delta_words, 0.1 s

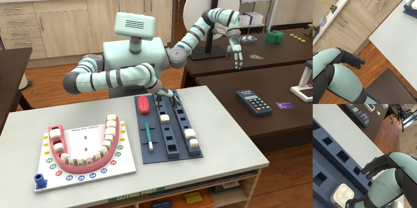R 44 625 852, 0 100 0, 99 0 15, 51, tips 13 7 105, 18 71 105, 3 71 105. L 362 511 1057, 0 100 0, -26 0 97, 81, tips 13 10 103, 18 -89 104, 3 -90 105. Base. Camera 733, 0 58 81, 100 0 0

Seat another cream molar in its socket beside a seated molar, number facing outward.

R left 1 down 12 near 3 tipaway 0 close 1t500502500i500499500m500498500 L down 1 near 2 tipaway 0 B500500500
